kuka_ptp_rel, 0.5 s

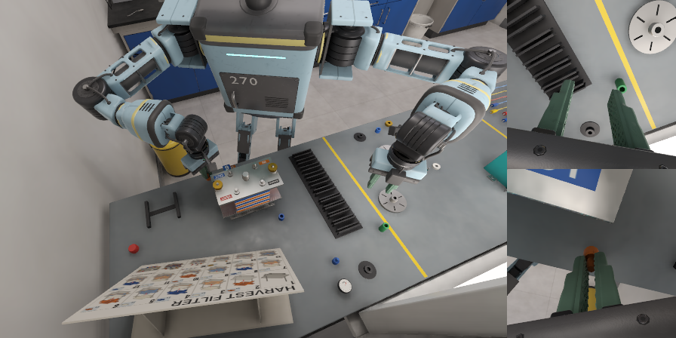R joints 98 40 -93 123 75 -86 25, 376 -142 66, 0 0 -100, 86 -51 0, 9. L joints 110 78 -87 119 90 -91 -149, 400 389 162, 0 0 -100, 18 98 0, 37. Torso joints 450. Base. Camera 783 121 726, -56 -13 -82, -18 98 -4

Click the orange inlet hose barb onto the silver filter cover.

R: PTP_REL {A1 8.77, A2 -5.77, A3 9.22, A4 0.14, A5 13.39, A6 -8.70, A7 8.81}
R: GRIP(0.0)
